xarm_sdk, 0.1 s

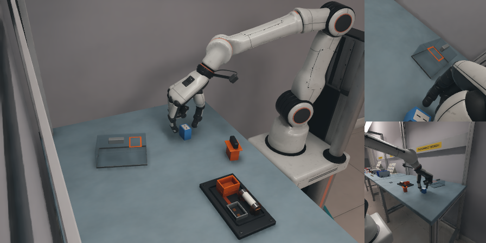R 513 -81 50, 0 0 -100, 100 -3 0, 33, tips 22 29 176, 22 104 178, 9 62 106, -14 57 94, -31 55 85. Base. Camera 1013 763 702, -42 -73 -54, -88 48 3
arm.set_servo_cartesian([512.7, -81.0, 49.9, -179.8, 0.0, 88.4])
arm.set_gripper_position(205)
arm.move_thumb(21.7, 28.9, 176.4)
arm.move_index(21.6, 104.3, 177.9)
arm.move_middle(9.2, 61.8, 105.7)
arm.move_ring(-14.0, 57.1, 94.0)
arm.move_little(-30.6, 55.3, 84.8)
base.move(0.0, 0.0, 0.0)

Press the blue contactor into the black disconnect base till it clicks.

arm.set_servo_cartesian([513.0, -80.7, 50.2, -180.0, 0.2, 88.4])
arm.set_gripper_position(202)
arm.move_thumb(21.5, 28.4, 177.3)
arm.move_index(21.4, 104.1, 177.9)
arm.move_middle(9.2, 61.9, 105.9)
arm.move_ring(-14.0, 57.0, 94.2)
arm.move_little(-30.4, 55.2, 84.9)
